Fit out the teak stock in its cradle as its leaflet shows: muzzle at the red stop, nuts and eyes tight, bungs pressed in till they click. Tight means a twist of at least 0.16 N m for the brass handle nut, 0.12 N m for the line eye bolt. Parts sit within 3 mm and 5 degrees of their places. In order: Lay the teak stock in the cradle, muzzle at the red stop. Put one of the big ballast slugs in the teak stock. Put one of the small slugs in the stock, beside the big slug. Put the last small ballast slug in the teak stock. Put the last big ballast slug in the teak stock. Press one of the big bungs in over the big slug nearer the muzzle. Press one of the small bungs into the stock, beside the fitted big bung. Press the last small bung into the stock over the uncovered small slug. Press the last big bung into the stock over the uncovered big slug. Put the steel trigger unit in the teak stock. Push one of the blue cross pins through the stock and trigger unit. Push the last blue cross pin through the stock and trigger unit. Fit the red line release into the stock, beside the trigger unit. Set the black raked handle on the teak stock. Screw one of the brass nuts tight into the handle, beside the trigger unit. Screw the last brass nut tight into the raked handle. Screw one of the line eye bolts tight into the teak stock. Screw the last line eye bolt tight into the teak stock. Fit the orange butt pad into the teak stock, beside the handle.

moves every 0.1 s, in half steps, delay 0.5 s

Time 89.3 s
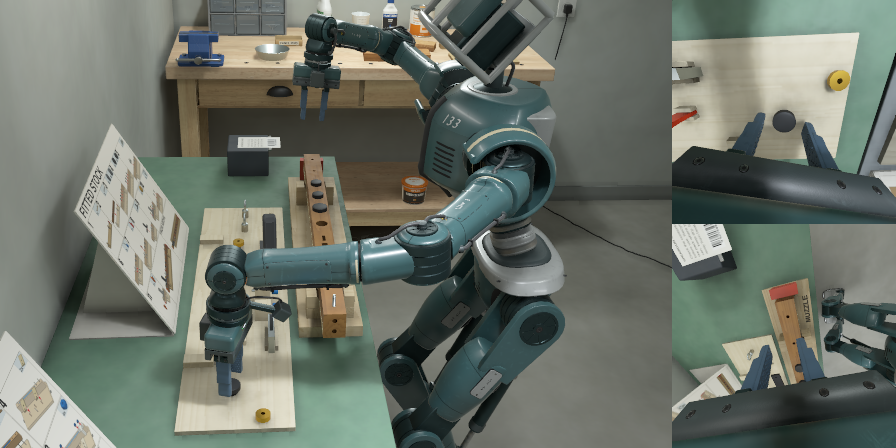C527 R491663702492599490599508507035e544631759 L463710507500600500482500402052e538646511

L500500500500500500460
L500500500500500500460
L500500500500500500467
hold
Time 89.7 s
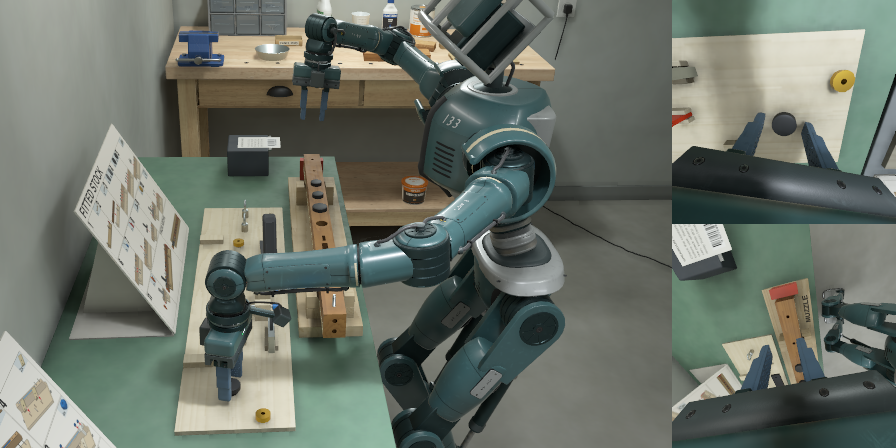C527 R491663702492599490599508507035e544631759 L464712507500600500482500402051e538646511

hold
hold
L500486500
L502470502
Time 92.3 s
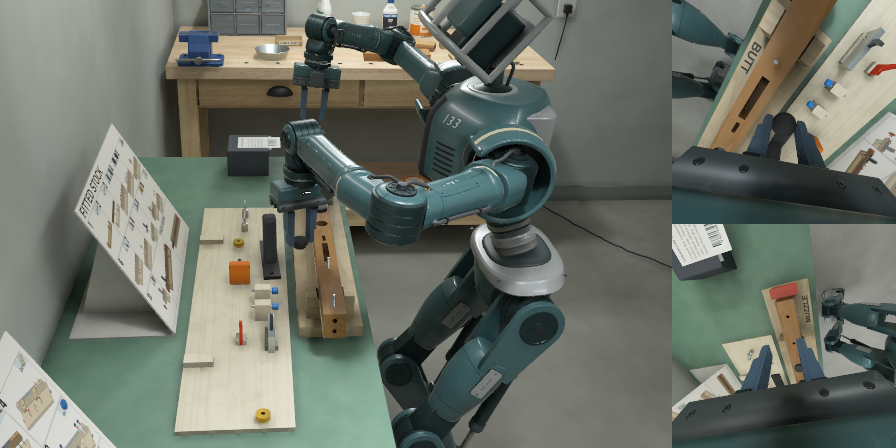C527 R491663702492599490599508507035e544631759 L490684590500600499408499460031e523633525

L510506529502510500500
L503502508
hold
hold
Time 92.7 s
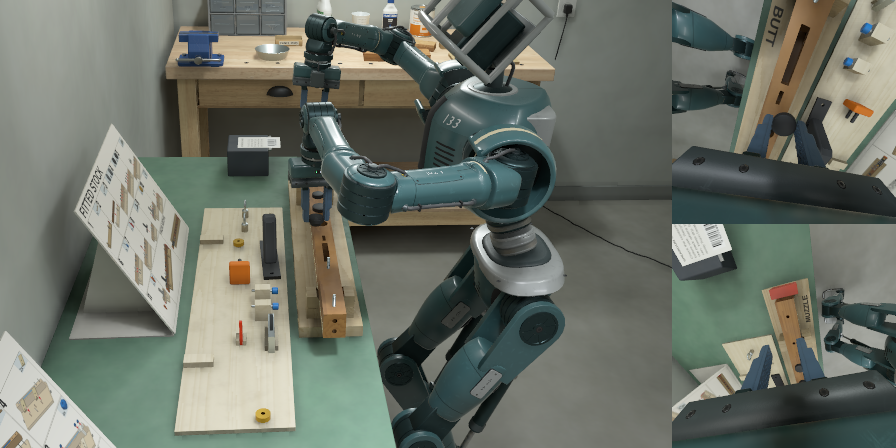C527 R491663702492599490599508507035e544631759 L497683609500600500402500482031e515632537

hold
hold
hold
L498512502498500500500
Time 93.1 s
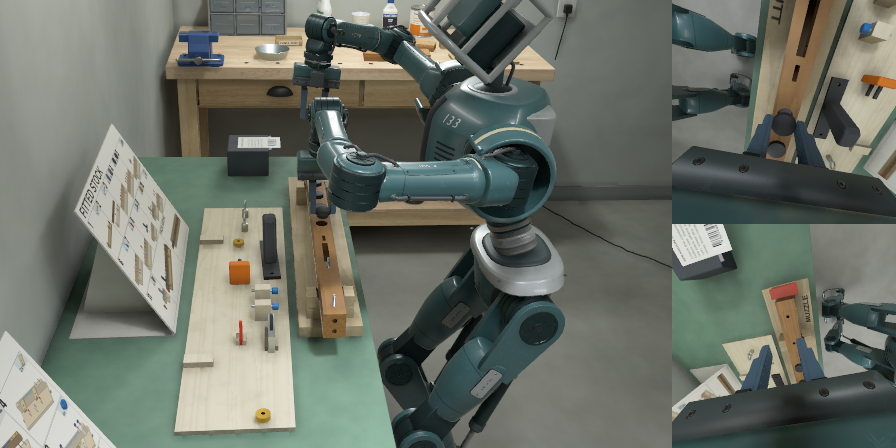C527 R491663702492599490599508507035e544631759 L499684617500600500400500491031e513631543

L498522502
L498518502498500500500
L500510500
L500510500
L500512500
hold
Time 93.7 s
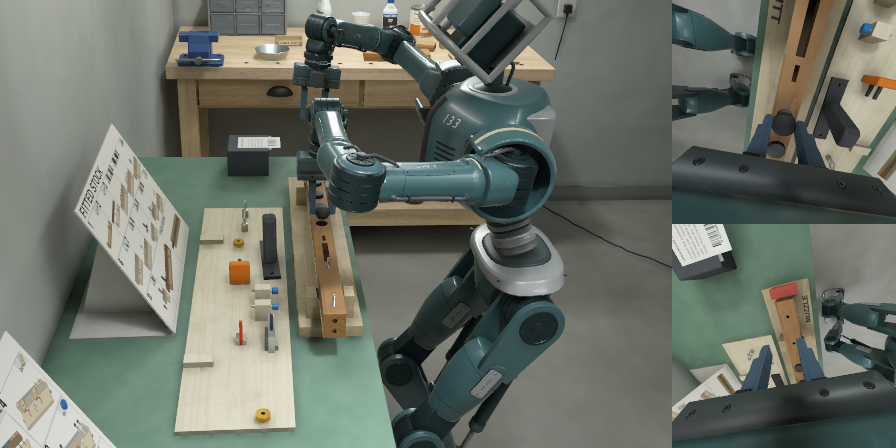C527 R491663702492599490599508507035e544631759 L499685617500600500400500491031e512632543

L500502500
hold
hold
L500504500
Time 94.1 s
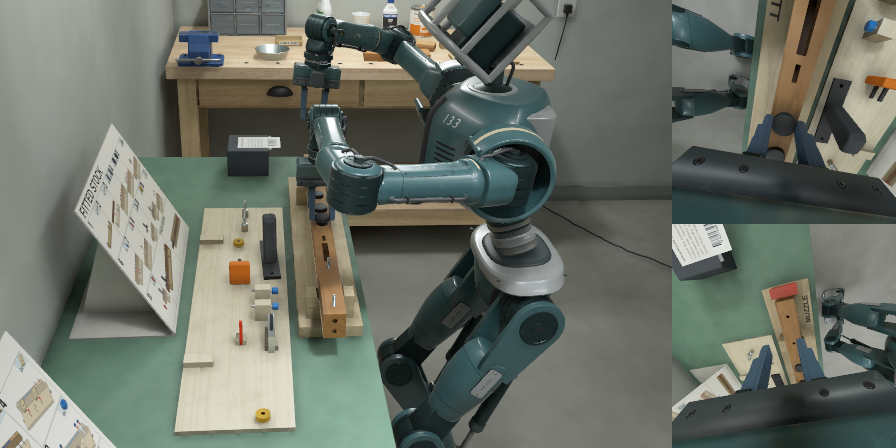C527 R491663702492599490599508507035e544631759 L499689617500600499400500491031e512634544

L500508500
L500510500
L500510500
L500510500
L498512500
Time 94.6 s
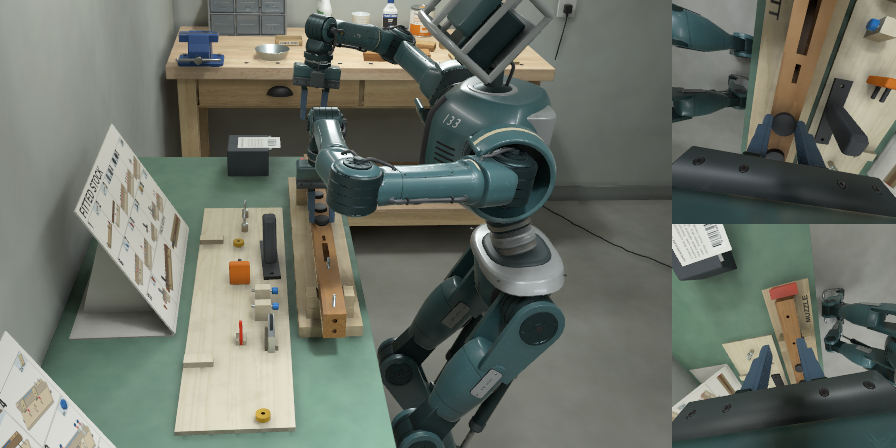C527 R491663702492599490599508507035e544631759 L499689617500600499400500491031e512634543

hold
hold
L500508500
L500502500
